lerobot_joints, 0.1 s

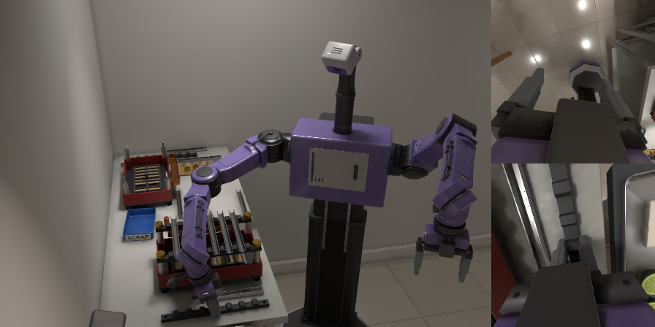R joints 79 41 94 59 -49 -102 -69, 604 -294 899, -12 23 -97, 89 45 0, 22. L joints 141 18 17 64 5 -98 36, 602 301 1162, 0 0 -100, 0 -100 0, 94. Torso joints 780. Base. Camera 1667 109 1975, -85 -24 -46, -27 96 -1
{"right_j1.pos": 78.5, "right_j2.pos": 41.0, "right_j3.pos": 93.5, "right_j4.pos": 58.7, "right_j5.pos": -48.9, "right_j6.pos": -102.1, "right_j7.pos": -68.9, "right_grip.pos": 23, "left_j1.pos": 141.0, "left_j2.pos": 17.9, "left_j3.pos": 17.0, "left_j4.pos": 63.8, "left_j5.pos": 5.1, "left_j6.pos": -97.6, "left_j7.pos": 36.4, "left_grip.pos": 100, "t1.pos": 780.3, "forward.pos": 0.0, "left.pos": 0.0, "turn_left.pos": 0.0}

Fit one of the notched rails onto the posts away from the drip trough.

{"right_j1.pos": 83.5, "right_j2.pos": 43.2, "right_j3.pos": 94.9, "right_j4.pos": 62.5, "right_j5.pos": -44.5, "right_j6.pos": -109.3, "right_j7.pos": -62.5, "right_grip.pos": 0, "left_j1.pos": 141.7, "left_j2.pos": 18.2, "left_j3.pos": 16.8, "left_j4.pos": 64.6, "left_j5.pos": 4.9, "left_j6.pos": -97.3, "left_j7.pos": 36.3, "left_grip.pos": 100, "t1.pos": 780.2, "forward.pos": 0.0, "left.pos": 0.0, "turn_left.pos": 0.0}
